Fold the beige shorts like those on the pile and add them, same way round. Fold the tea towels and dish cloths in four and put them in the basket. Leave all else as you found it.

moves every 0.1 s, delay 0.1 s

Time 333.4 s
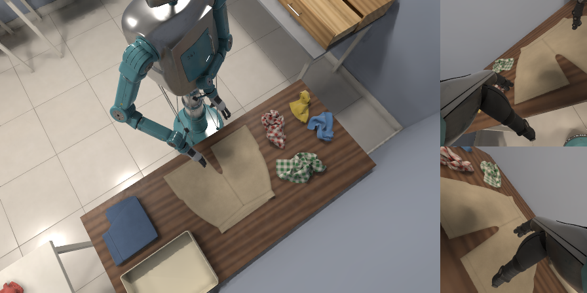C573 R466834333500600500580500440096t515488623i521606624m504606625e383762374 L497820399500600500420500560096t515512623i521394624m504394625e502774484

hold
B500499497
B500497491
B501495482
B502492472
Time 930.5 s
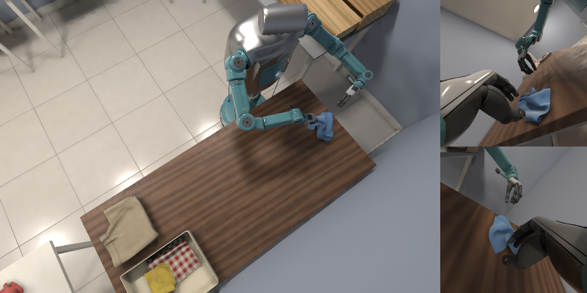C573 R634846395515599503597485518030t515524624i521569626m504570625e534799376 L692849428459576450548565559031t515476624i521430626m504430625e677813508

L499503499
hold
L500500500500500500500
hold
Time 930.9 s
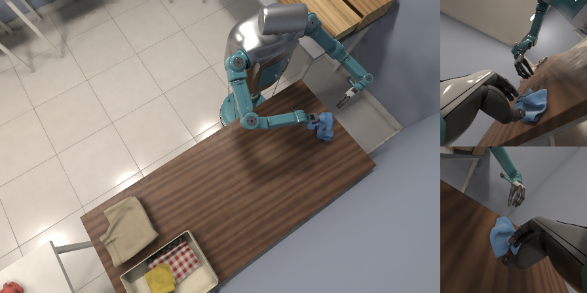C573 R639849396513599504596486524030t515524624i521569626m504570625e539799376 L692852428454574452551567554031t515476624i521430626m504430625e677812502

R500500500
R504502501499498501500
R509505502499497502500
R514509503499495503500
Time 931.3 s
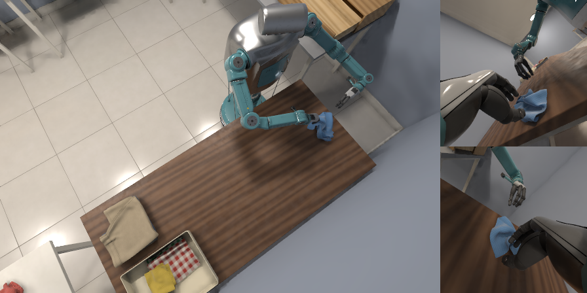C573 R640850396513599503596487526030t515524624i521569626m504570625e539799377 L692852428454574451551567553031t515476624i521430626m504430625e677812502

R517512503499494504500
R517514503498493504500
R514515503498493504500
R511516502498494504500
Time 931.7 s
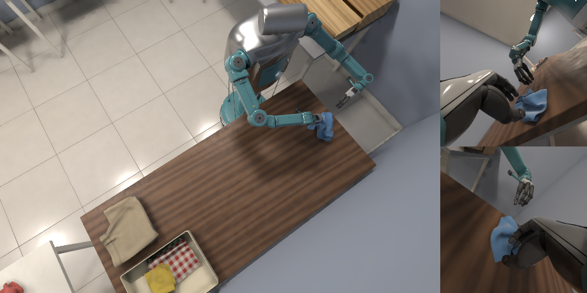C573 R646855398507600502594493534030t515524624i521569626m504570625e549799381 L692852428454574451551567554031t515476624i521430626m504430625e677812502

R509517502498494504500
R506518501499496503500
R504519501
R502518501
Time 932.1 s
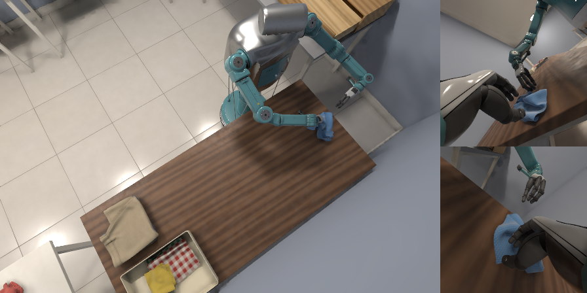C573 R649862398501600501591498541030t515524624i521569626m504570625e557800386 L692852428454574451551567554031t515476624i521430626m504430625e677812502

R501514500
R500508500
hold
hold
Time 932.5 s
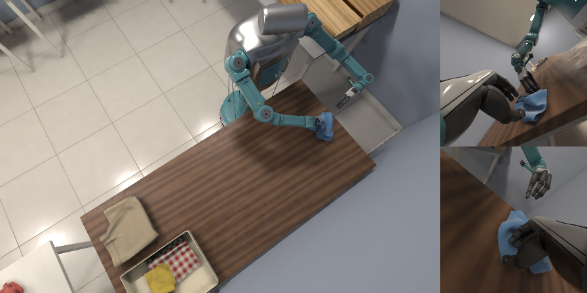C573 R650867398502600501591498541030t515524624i521569626m504570625e559803389 L692852428454574451551567554031t515476624i521430626m504430625e677812502

hold
R500501500
R500502500
R500503500
R501503500
R501504500
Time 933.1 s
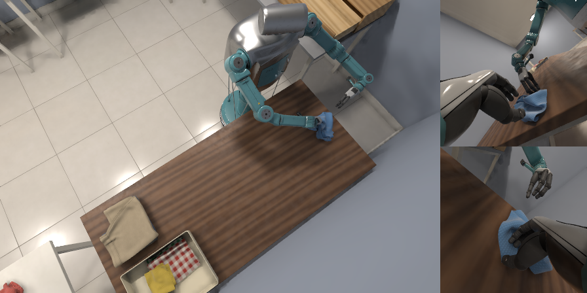C573 R650868398502600501591498541030t515524624i521569626m504570625e559803389 L692852428454574451551567554031t515476624i521430626m504430625e677812502

R500504500
hold
hold
Rt500503500i500495500m500496500
Rt500504500i500494500m500495500
